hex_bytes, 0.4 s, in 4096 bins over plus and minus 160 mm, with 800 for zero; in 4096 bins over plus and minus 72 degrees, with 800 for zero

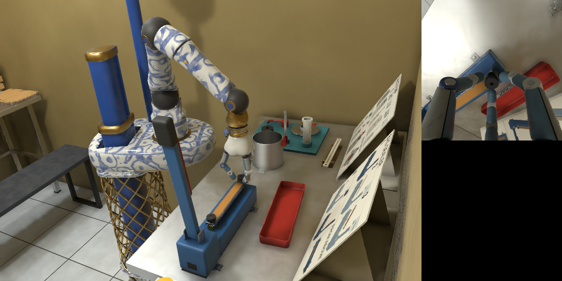R 37 627 980, 0 100 0, 99 0 -14, 33, tips 0 -24 146, 22 12 146, -21 12 146. Base. Camera 1533, -4 45 89, 100 10 0

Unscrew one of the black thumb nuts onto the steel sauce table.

7FE7FD7F98007F9D04C48800800800800800800800800800800800800
